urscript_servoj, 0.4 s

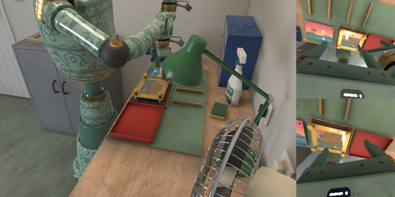R joints 68 25 -77 104 111 -120 91, 402 -74 1073, -1 1 -100, 43 -90 -1, 110. L joints 114 20 -112 104 133 -87 102, 408 61 1187, 0 0 -100, 0 -100 0, 110. Torso joints 486. Base. Camera 585 -972 1534, -22 80 -56, 97 25 -1
servoj([1.1952, 0.4319, -1.3483, 1.8179, 1.9441, -2.0928, 1.5858]) # right
rq_move(0) # right
servoj([1.9962, 0.3543, -1.9477, 1.8095, 2.3274, -1.5104, 1.7773]) # left
rq_move(0) # left
set_torso([0.486])
set_base([0.000, 0.000, 0.0000])

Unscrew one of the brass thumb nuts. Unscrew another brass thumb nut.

servoj([1.1961, 0.4325, -1.3497, 1.8221, 1.9443, -2.0932, 1.5900]) # right
servoj([1.9981, 0.3558, -1.9477, 1.8146, 2.3261, -1.5091, 1.7803]) # left
set_base([0.006, -0.001, -0.0055])
